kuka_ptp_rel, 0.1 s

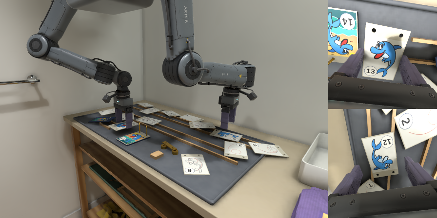R joints 0 2 13 89 -67 -88 -47, 391 -266 80, 0 0 -100, -98 -19 0, 94. L joints -34 20 -48 112 42 -71 5, 105 109 48, 0 0 -100, 6 100 0, 79. Torso joints 622. Base. Camera -378 -634 372, 68 68 -28, 71 -71 1

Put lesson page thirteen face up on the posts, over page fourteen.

R: PTP_REL {A1 -0.05, A2 -0.01, A3 0.10, A4 0.06, A5 -0.07, A6 -0.03, A7 -0.03}
L: PTP_REL {A1 4.15, A2 2.51, A3 -4.98, A4 1.44, A5 2.00, A6 -2.76, A7 -2.10}
L: GRIP(70.9)
